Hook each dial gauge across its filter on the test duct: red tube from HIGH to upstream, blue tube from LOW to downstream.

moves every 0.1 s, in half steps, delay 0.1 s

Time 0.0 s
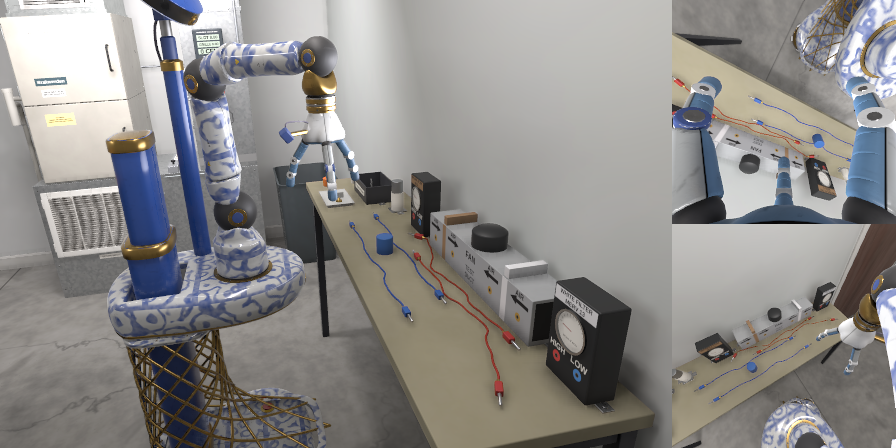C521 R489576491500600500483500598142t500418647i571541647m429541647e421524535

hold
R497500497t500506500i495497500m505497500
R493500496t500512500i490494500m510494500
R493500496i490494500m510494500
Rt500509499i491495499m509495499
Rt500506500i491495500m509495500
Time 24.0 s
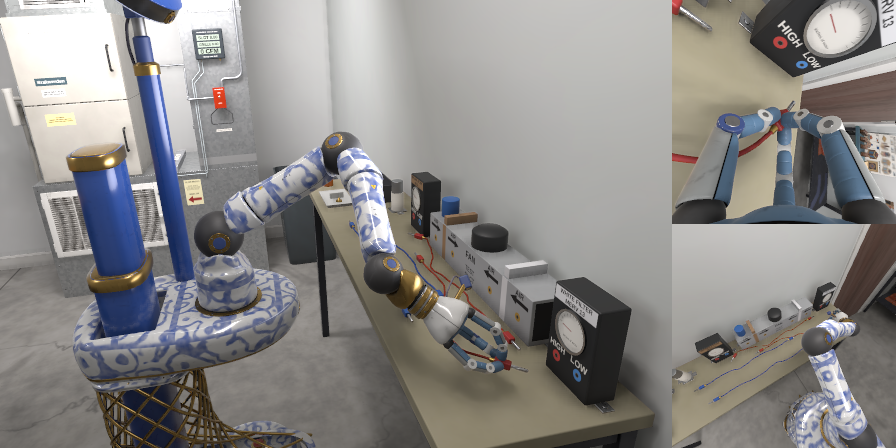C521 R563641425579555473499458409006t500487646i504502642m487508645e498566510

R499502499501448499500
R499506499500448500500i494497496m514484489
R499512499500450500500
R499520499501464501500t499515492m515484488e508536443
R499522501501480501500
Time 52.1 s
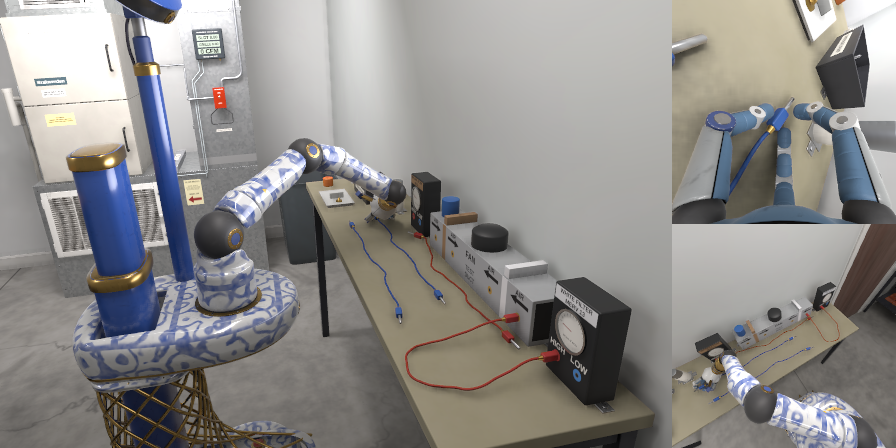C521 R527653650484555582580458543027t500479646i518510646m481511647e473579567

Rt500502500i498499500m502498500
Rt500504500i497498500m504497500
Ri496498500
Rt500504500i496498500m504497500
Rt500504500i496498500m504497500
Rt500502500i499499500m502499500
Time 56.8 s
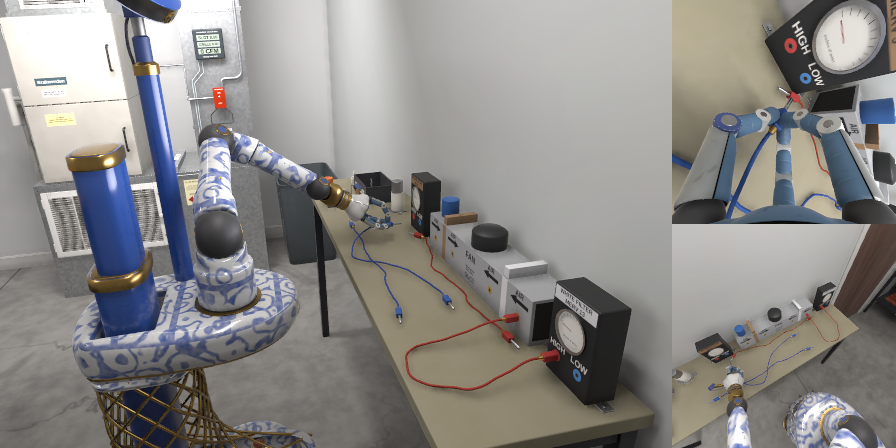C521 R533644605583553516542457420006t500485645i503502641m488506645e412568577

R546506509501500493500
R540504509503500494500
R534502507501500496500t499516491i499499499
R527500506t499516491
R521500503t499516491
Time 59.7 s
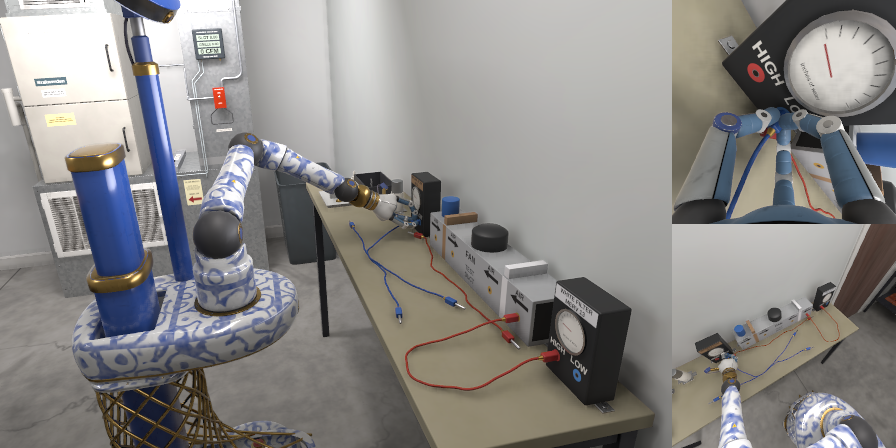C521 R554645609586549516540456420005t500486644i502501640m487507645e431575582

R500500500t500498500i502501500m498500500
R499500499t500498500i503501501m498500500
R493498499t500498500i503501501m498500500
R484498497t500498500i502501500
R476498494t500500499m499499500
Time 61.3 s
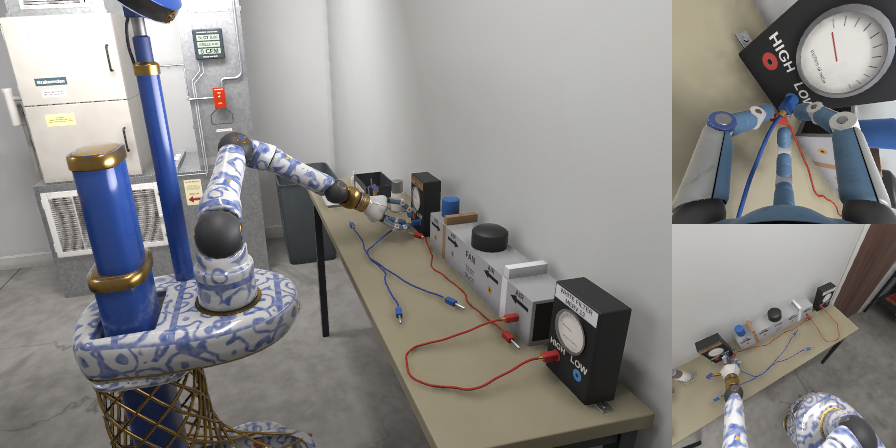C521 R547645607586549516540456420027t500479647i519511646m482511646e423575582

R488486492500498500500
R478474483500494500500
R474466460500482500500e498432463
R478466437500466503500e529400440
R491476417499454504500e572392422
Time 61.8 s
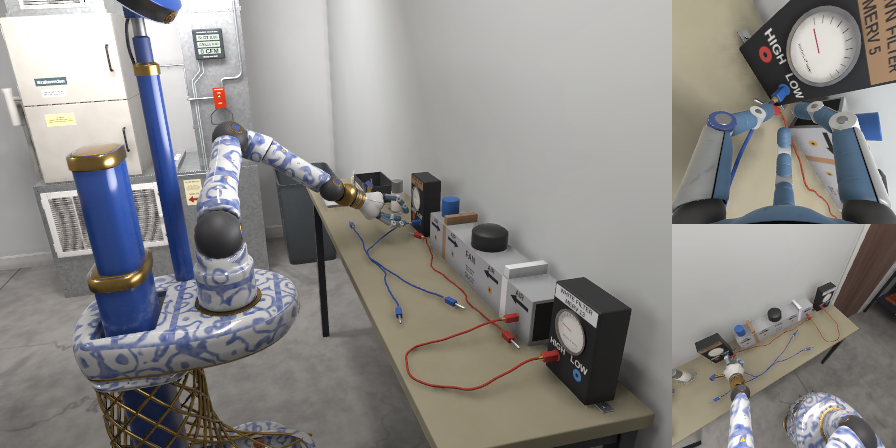C521 R542640601584548525548456424028t500478647i519511647m482511646e422566577

R503488406497450506500e602406414
R512496403497448506500e616434416
R517500403499446504500e621464425
R523506405499446504500e624494439
R530512406497446506500e625520451
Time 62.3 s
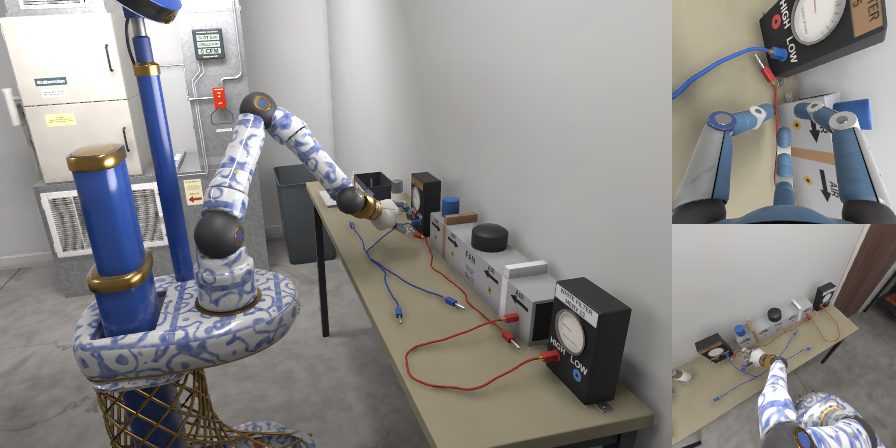C521 R544637577563551559578456455028t500478647i519511647m482511646e447546557

R538522410496448504500e628544459
R541528418496452504500e622560459
R539530436497464503500e597558464
R534528453499478501500e569550471
R527520470e543534482
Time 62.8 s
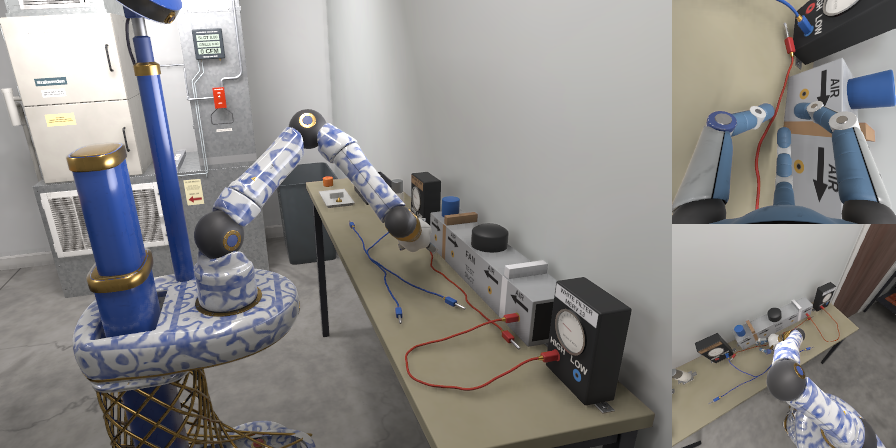C521 R553643557533554577590458491028t500478647i519511647m481511646e478557546

R519516479500498500500
R509508490
hold
hold
hold
hold
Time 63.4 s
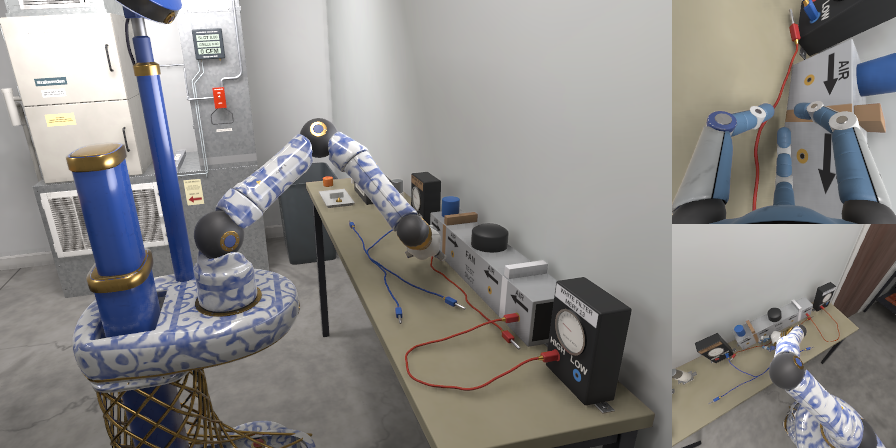C521 R556646554531554578590458493028t500478647i519511647m481511646e484562543

R508504512500498500500t500503500i497499500m502499500
R515510522500494500500t500504499i494497498m504497499
R517516523500494500500t500502500i497499500m502499500
R512518519500494500500t500502499i498499499m502499499
R506520514t500504499i495497498m505497498
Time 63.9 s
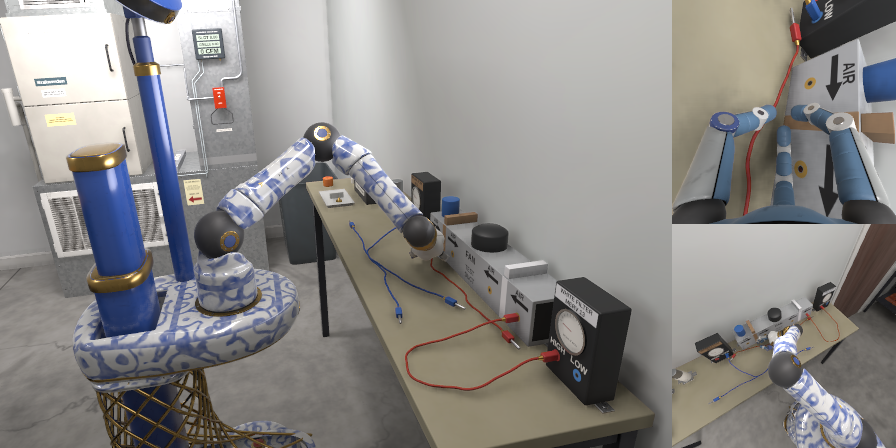C521 R559649558528554579591458496021t500481646i516509646m484509646e486565544

R503520505t500501500i499500500m501500500
R500518500500500500500t500503499i496498498m504498498
R500514500t500500501i501500501m499501501
R500510500t500503501i498499501m502499501
R500506500t500503501m501499502
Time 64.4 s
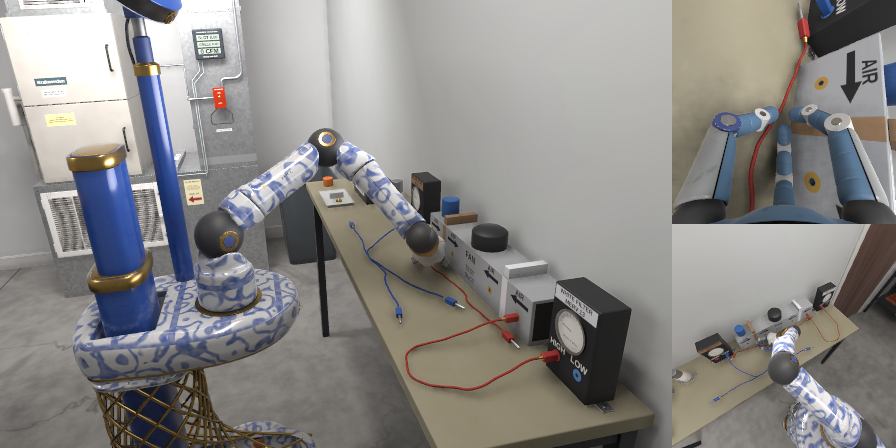C521 R560654559527554579591458498015t500484646i513508646m487508646e488569544

R500504500t500504500i497498501m502498501
R500506500t500505500i496498500m504498500
Rt500504500i496497500m504497500
R500504500t500504501i495497500
Rt500504500i496497500m503497500
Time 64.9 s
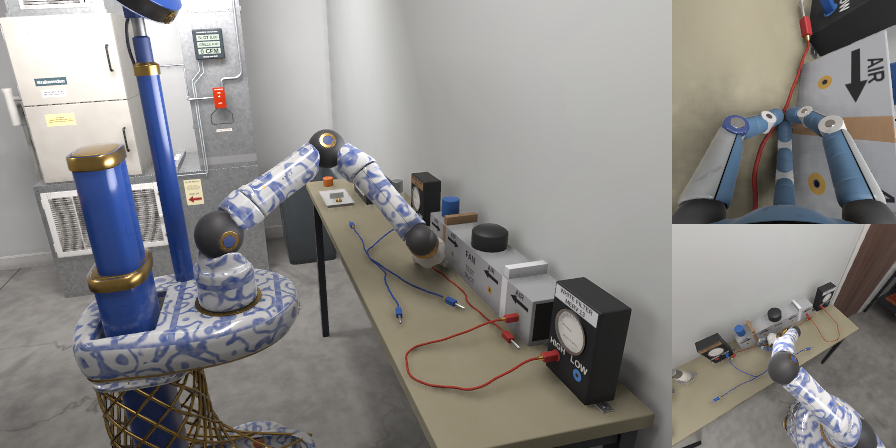C521 R560655559527554579591458497004t500491646i509505647m492506646e489570544

Rt500504501i495497500m503497501
R500502500t500505500i494497499m504496500
Rt500506500i494496499m505496500
Rt500506499i493495498m506495498
Rt500504498i494496497m505496497
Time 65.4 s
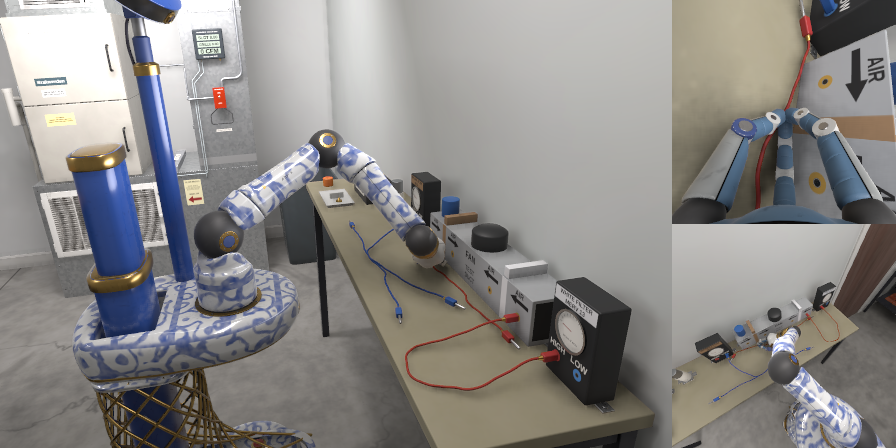C521 R560655559527554579591458497000t500495648i507505649m493506649e489570544

Rt500509496i489493494m510492494
Rt500512494i484490490m514490491
R494498495t500513493i483489489m516489490
R484494488e493494505
R471488479i484490490m514490491
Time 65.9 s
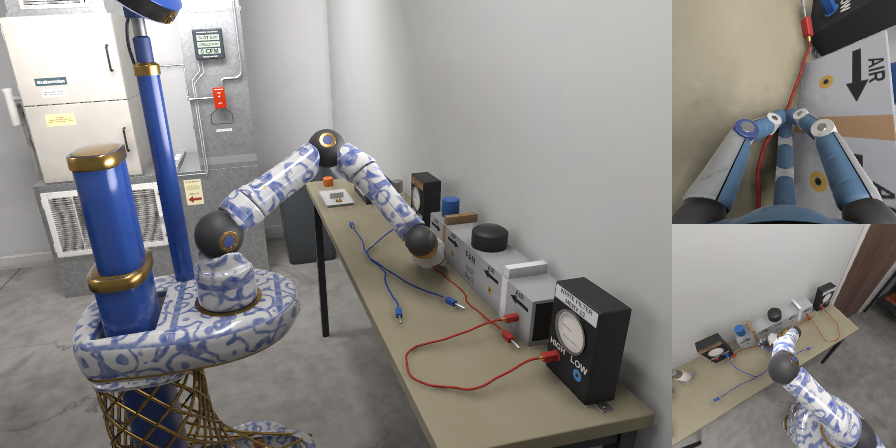C521 R559654558527554579591458497000t500496648i506505649m494505649e489569544

R460486470t500509495i488492492m511492493
R451488462t500508496i489493494m509493495
R447494458t500509496i488492493m510492494
R448500459t500510495i487492492m512492493e497488492
R451504462t500511494i486491491m513491492e501496493
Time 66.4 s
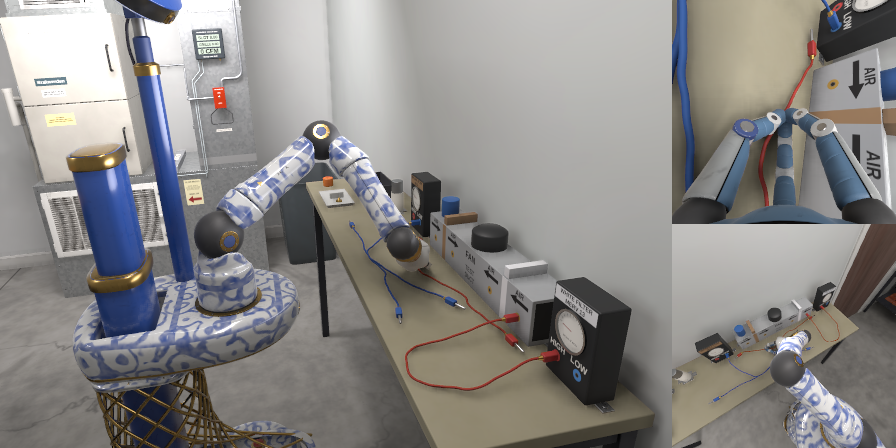C521 R546652549528554579591458497000t500495648i506505649m494505649e486564542

R460506470t500512493i485490490m514490491e504498493
R470506476t500513493i484490489m515490490
R484504485t500511494i486491491m513491492
R494502495t500508496i490493494m509493494
R499500499
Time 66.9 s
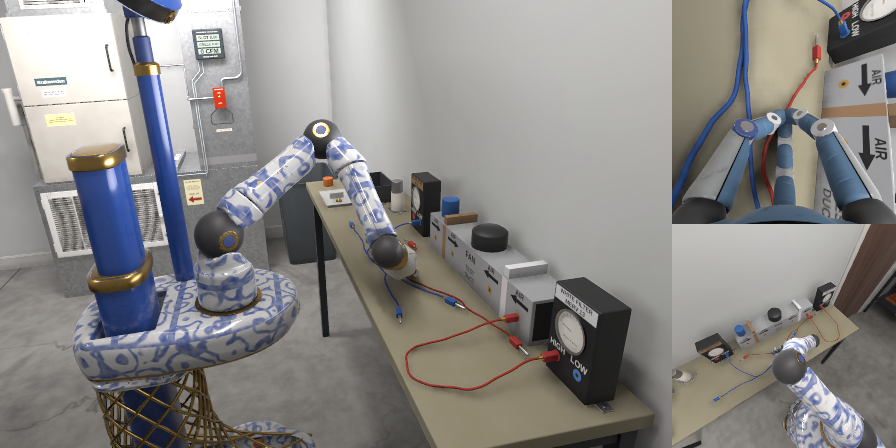C521 R538653542528554579591458497000t500495648i506504649m494505649e486563541

hold
Rm509493495
R500500500
hold
hold
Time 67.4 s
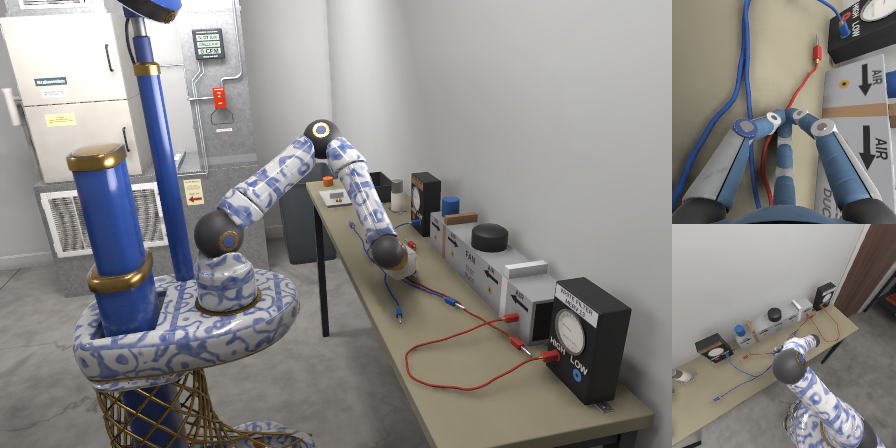C521 R538653542527555579591458498000t500495648i506504649m494505649e486563541

hold
R500498500t500506497i492495495m507495495
R500494500t500497498i500499497m499499497
R500494500t500486500i509505498m490504498
R500492500t500484500i512507498m487506499
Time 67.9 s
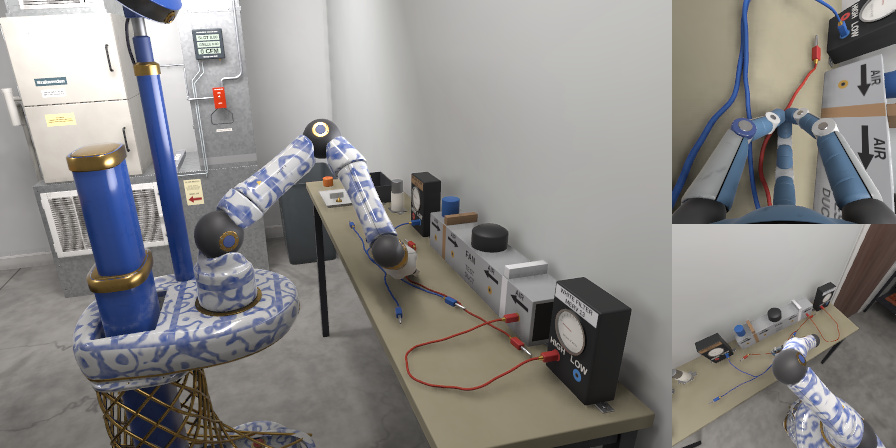C521 R538653542527555579591458498000t500493648i507504648m493505648e486562540

R500486500t500487499m488506499
R499478501m493504500
R504474514
R512476532
R519486554e477494525
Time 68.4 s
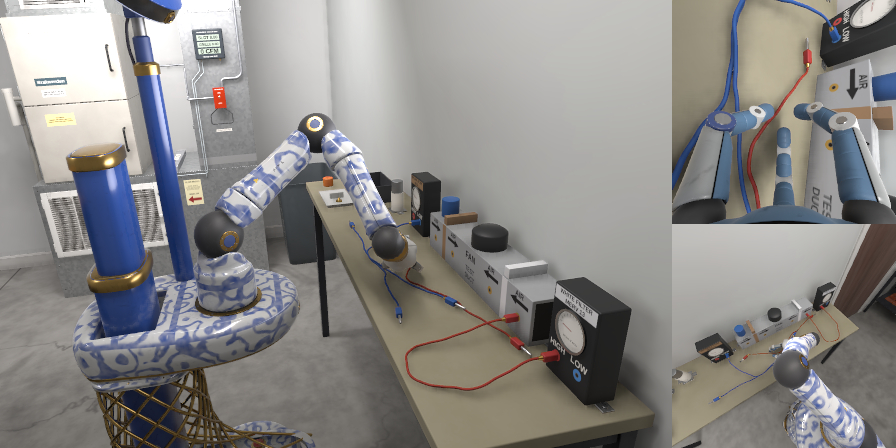C521 R539648544527555579591458498028t500478646i519511647m481511646e483559541

R525496574e478502534
R527500584e478504534
R527500584e479506532
R526500579e483506528
R524500572e486506525
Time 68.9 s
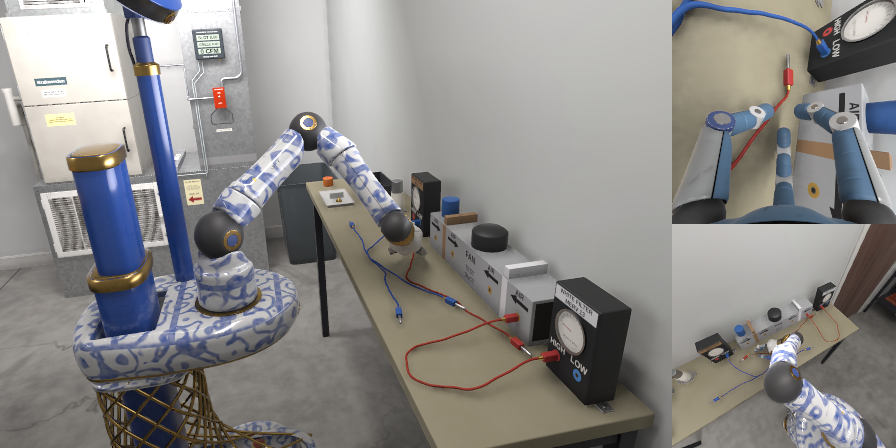C521 R546647567527555579591459498028t500478646i519511647m481511647e477559550

R517500556e488508519
R512500540
R507498522
hold
hold
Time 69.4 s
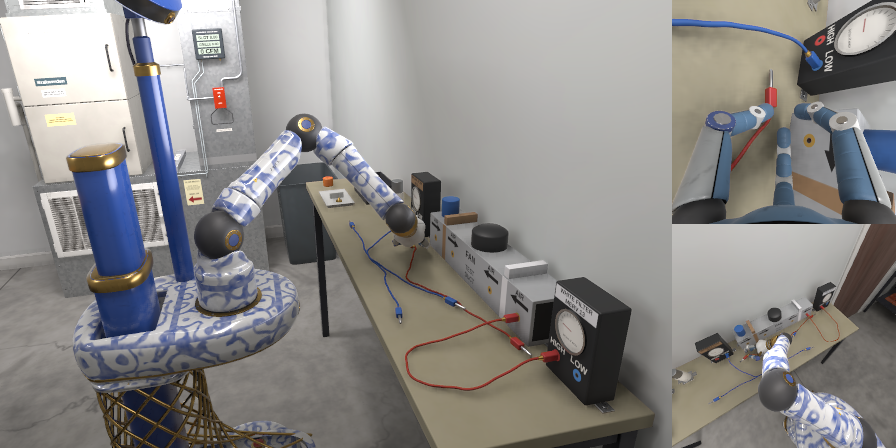C521 R549647577527555579591458498028t500478646i519511647m481511647e475560553

hold
hold
R502502510500486500500
R504506520500470500500
R504508522500466500500
R503508521500466500500
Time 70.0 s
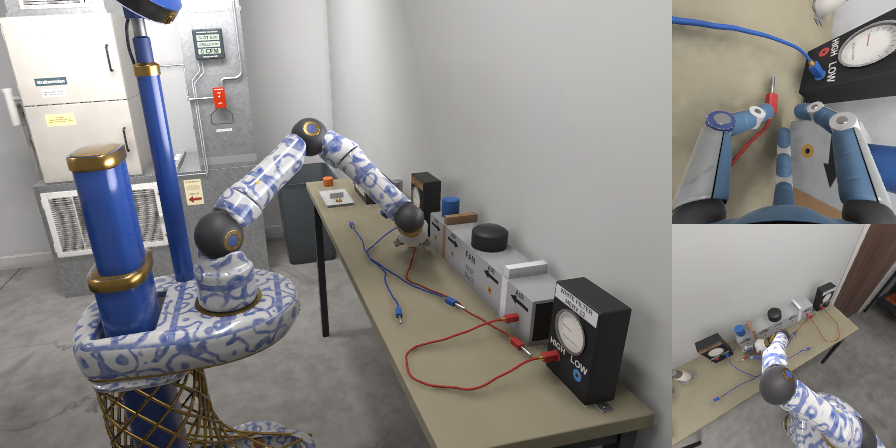C521 R550648579516555582590458511028t500478646i519511647m481511647e478563552

R503510521500466500500
R502514518500468500500
R501516514500478500500e521534500
R499518507e510524507
R497516506
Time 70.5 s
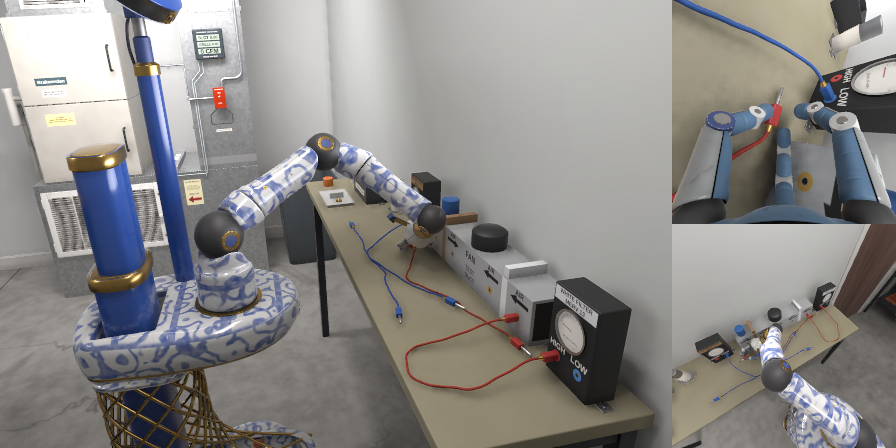C521 R549651584494555583585459534028t500478646i519511647m481511647e486573550

R500512503
R499508501
hold
hold
Rt500500501i497498500m502498500
Rt500503501i495497500m503497500
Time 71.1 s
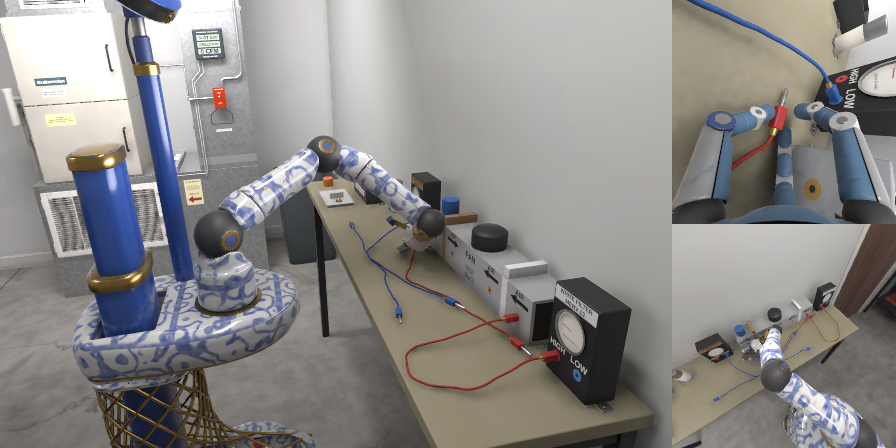C521 R549653585494555584585458533027t500480646i519511647m482512646e487575551

Rm504497500
Rt500503501i495497500m504497500
Rt500504500m504497500
Rt500503499i495497498m504497498
Rt500509495i488493492m512492492
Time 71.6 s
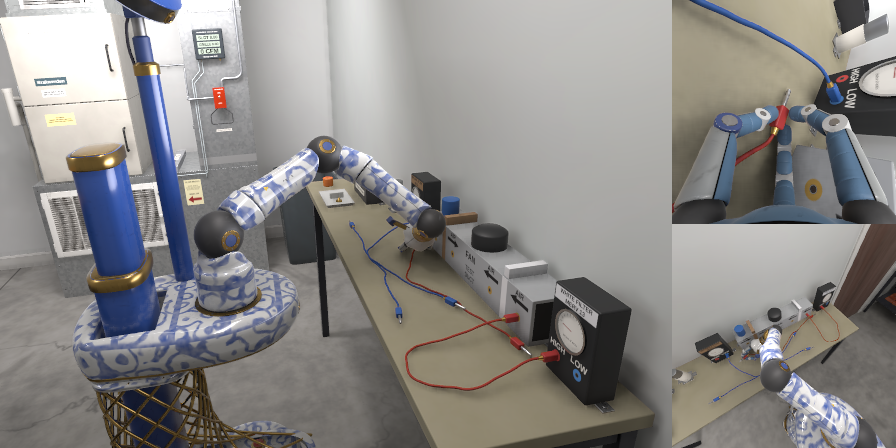C521 R549654585494555584585458533016t500484647i513508647m486509647e487575551

Rt500512493i484490489m517489488
Rt500507496i493496495m509493494
Rt500506497i499499499m506493496
Rt500507496i498498499m509492495
Rt500509495i496497498m511490493
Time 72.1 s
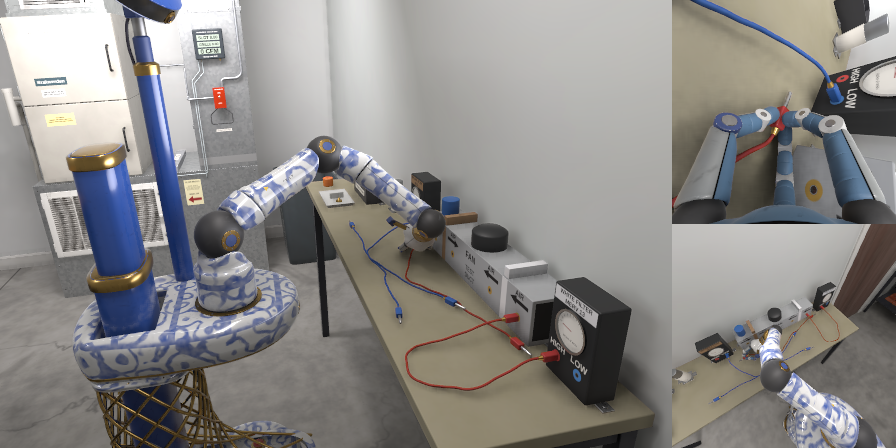C521 R549654585494555584585458533008t500485645i505503642m488509645e487575551

hold
R500496500
R500486500
R497472500500502500500
R488456505500510500500
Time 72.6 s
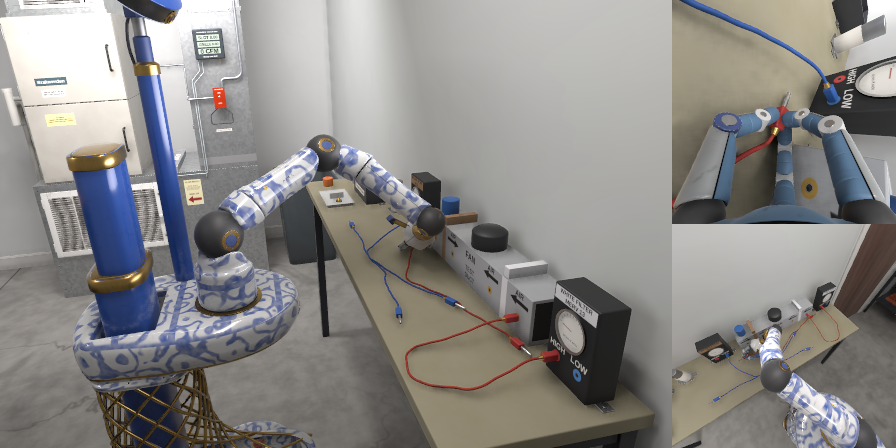C521 R549652585494555584585458533008t500485645i505503642m488508645e486574551

R477444517500518500500
R460442542500532500500
R444448565501544499500t500510495i497498498m510489493e381416533
R438464587501550499500i496497497m511488492e367428534
R440482600500552500500t500512494i494496496m513487491e368446530
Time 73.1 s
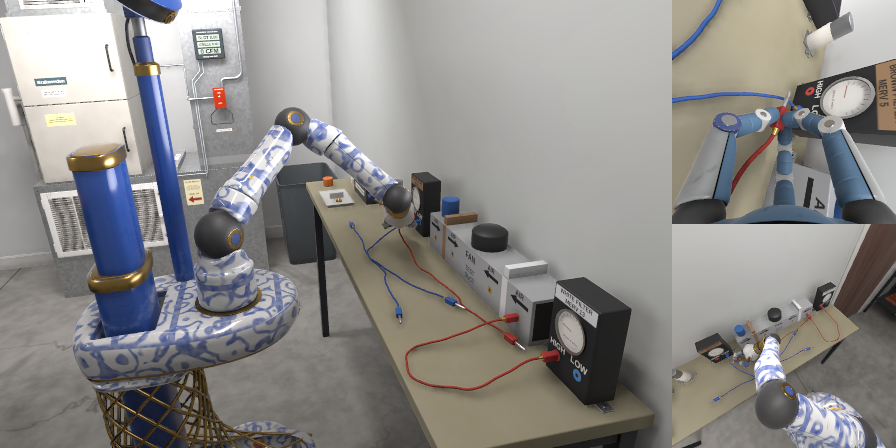C521 R540638596519554582590458508008t500485645i505503642m487508645e468557556

R443494605500552500500t500514493i492495495m516486489e375466528
R445498606500554500500t500515492i492495494m517486488e378486531
R446498608500554500500i492495495e380506538
R447498611499554499500m516486488e382530545
R448498612500554497500e384554552
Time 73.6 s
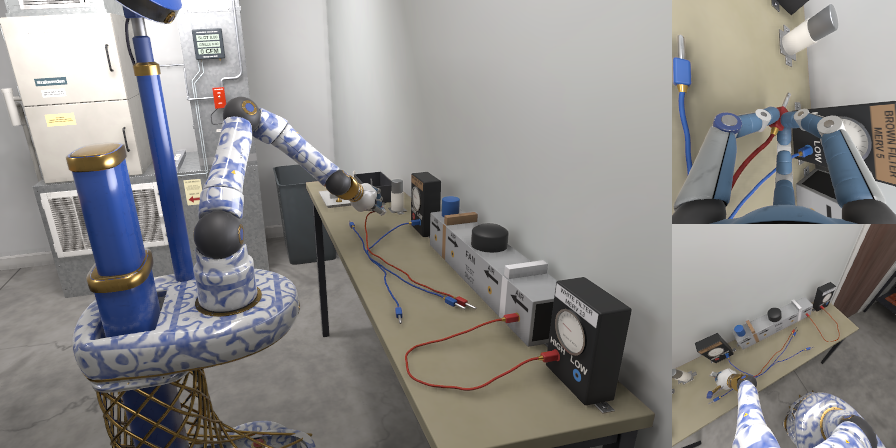C521 R525637624555555563584458464007t500485645i504502641m488507645e434549564

R449496605501554499500e394574553
R468498557501554499500
R494500500500552497500
R520508451500552497500
R536520424501550499500i494496496m516485489
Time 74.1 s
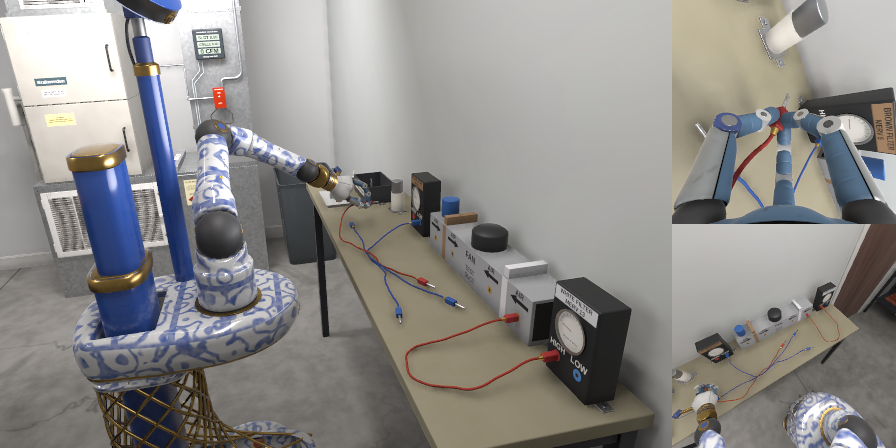C521 R519637636578555529556458428007t500485645i504502642m487507645e411564575

R536526427501540499500
R529528443500530497500
R520524459499518499500t499513493i497497498m513487490
R514518472500508500500t499511494i501499500m510488492
R508510485500504500500t499511494
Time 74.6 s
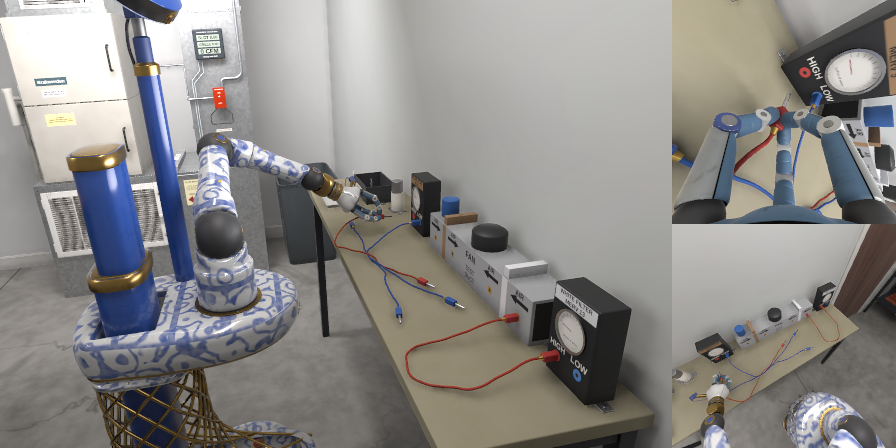C521 R526644619584555505533458415007t500485645i504502642m487507645e409574580

Rt499511494i501500500
R500500500t499511494
hold
hold
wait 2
R520502505501502499500
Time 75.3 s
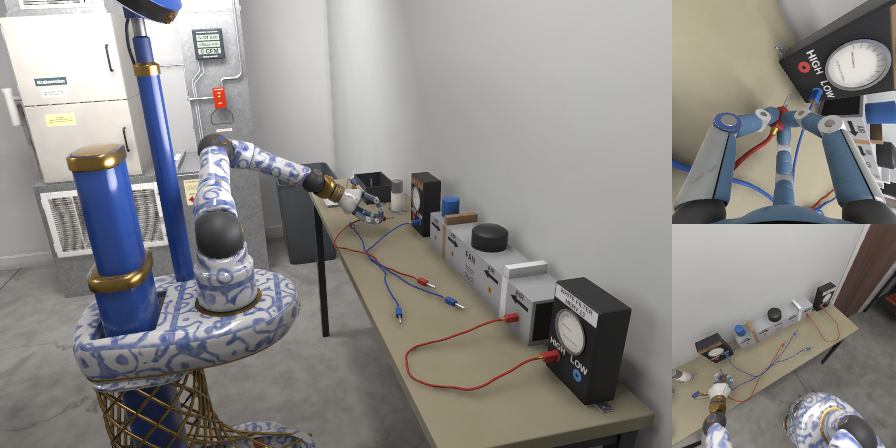C521 R527645618584555504532458415008t500485645i505502642m487507645e410575580

R540504509500506497500
R550508510500508497500
R547506510501506496500
R543502509501504496500t499512494i501500501
R536500508
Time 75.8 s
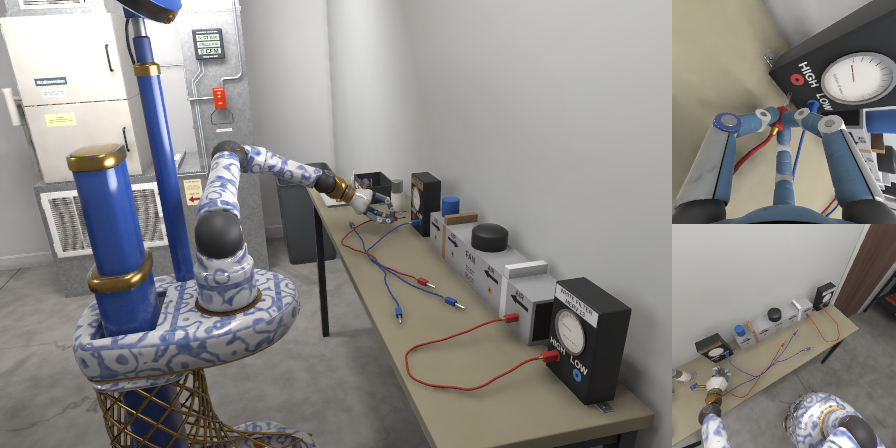C521 R538646620585552500526458413008t500485645i505502642m487507645e418580584

R527500506501502499500
R523500502
R519498503
R516498503
hold
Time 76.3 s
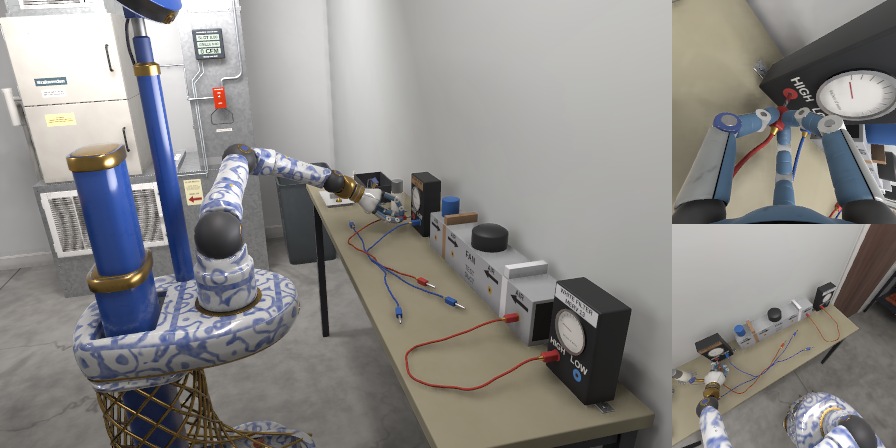C521 R545646622586552499524458413008t500485645i506503643m487507645e425584585

R503500500
hold
hold
hold
R507498501t499517491i493496496m517483487
R514498502t499519489i491495494m519482484
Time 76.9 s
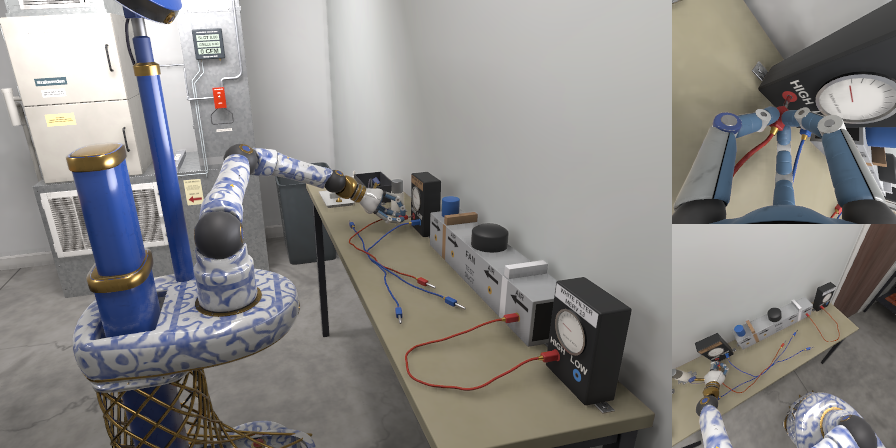C521 R546646622586551499525458413008t500485645i506503643m487507645e425584585

R519500503t499520489i490495494m520481484
R523500502t499522486i488493491m524480480
R526502501t499525484i485491489m526479477
R527502503t499527482i483490487m529477474
R530504503t499526483
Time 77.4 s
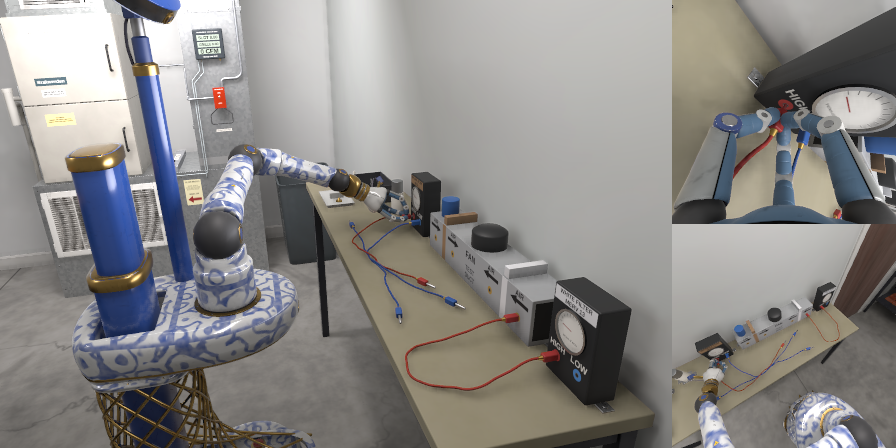C521 R549646623586552499525458413006t500487644i503502641m487507645e429584585

R534504504t500524486i479487481m531483476
R534506504
Rt500518490i483490486m525486483
R513504501t500506497i494496496m509494496
R506504500t500499500i501500500m499499500
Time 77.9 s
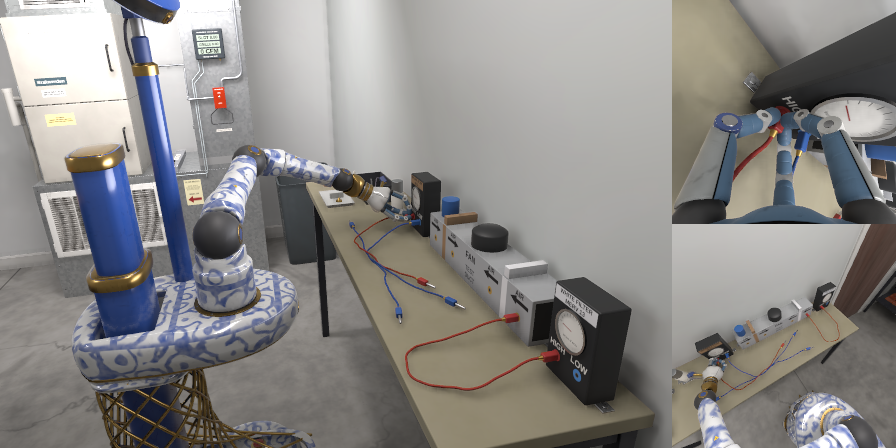C521 R551646623586552499525458413006t500487644i503503641m487508645e432585585

R504502498t500499500i501501500m499499500
R503502500t500498500i502501501m498500500
R499500499t500498500i503502501m498500500
R493500496500498500500t500497500i504502501m497500500
R486498495499488501500i502501500
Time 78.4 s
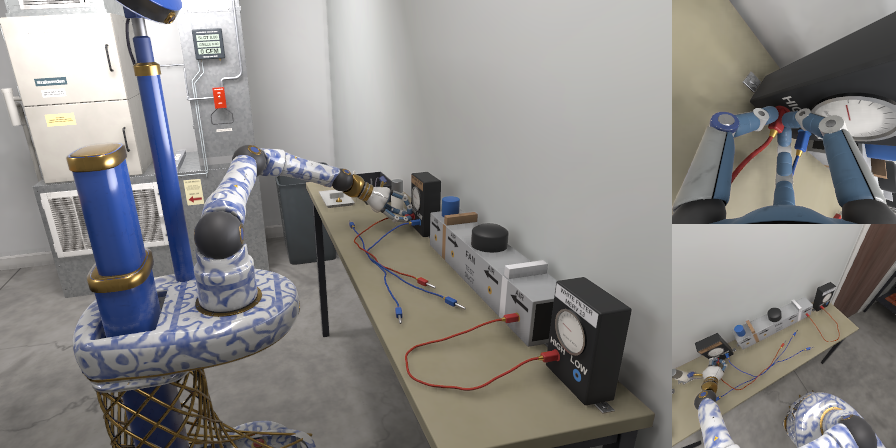C521 R551646623586552499525458413012t500483645i505504641m485509646e431585585

R477496493499478501500m499500500
R473498492500474500500i506503502
R473502492500476500500t500498501i509505503m499501500
R483504495500484500500t500497502i510505504m498502501
hold
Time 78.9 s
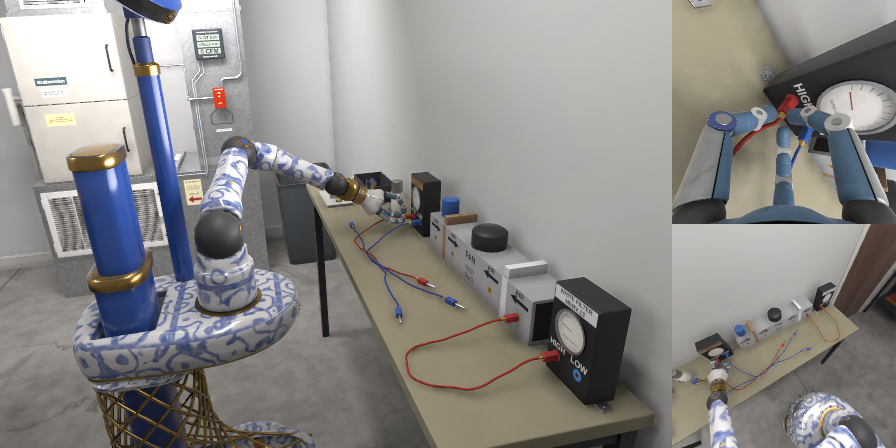C521 R545646622584552516541458419020t500481645i512508643m483509646e425578583

R500500500t500498501i505502502
hold
Ri502501501
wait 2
R485484492500502500500
R472470480500506500500
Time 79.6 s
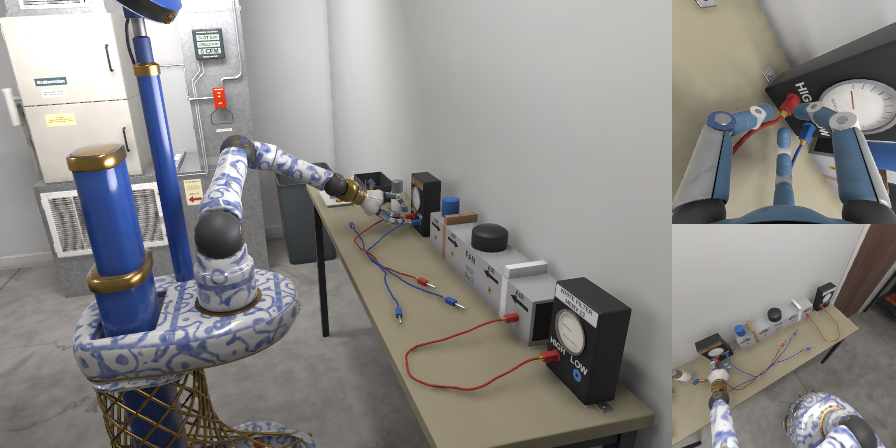C521 R544646621584552517542458420027t500478646i519511646m481511646e423576582

R466462457500520500500
R468464431499534501500
R479472406499544501500
R494484387500550500500e483498498
R503494379500552500500e499504501
